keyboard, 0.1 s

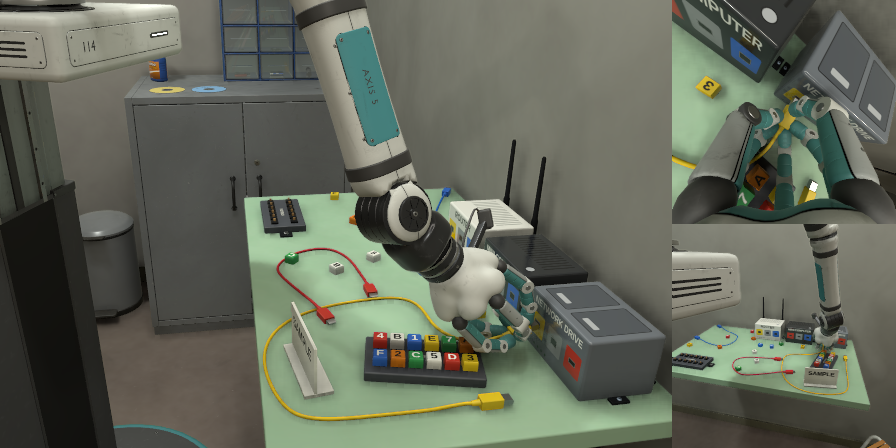R 239 435 680, 68 72 16, 0 22 -98, 12, tips 0 -14 146, 22 -8 147, 8 12 146, -8 12 145, -13 -5 145. Base. Camera 472, 0 39 92, 100 -1 0

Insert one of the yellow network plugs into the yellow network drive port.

> d1 r1 w1 x12
